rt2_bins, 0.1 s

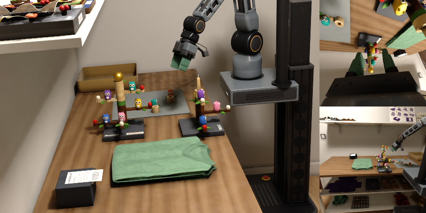R 404 241 1064, 42 27 -87, -52 85 1, 46. Base. Camera 525 2159 1594, -1 -94 -34, -100 4 -8

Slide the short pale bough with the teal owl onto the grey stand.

0 137 119 119 127 128 104 130 128 128 128
